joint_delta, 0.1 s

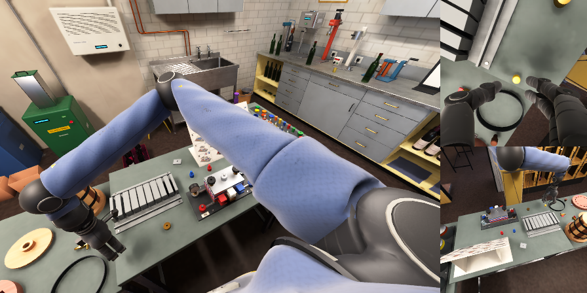R joints 92 -4 -109 106 -71 -4 -4, 523 223 63, 0 0 -100, -92 -40 0, 46, tips 0 -35 177, 15 33 178, -15 34 178. Torso joints 796. Base. Camera 130 -43 779, 64 -37 -67, -49 -87 0

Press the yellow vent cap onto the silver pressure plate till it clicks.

R516497494503511513457497t500505499i500496500m500497499 T492
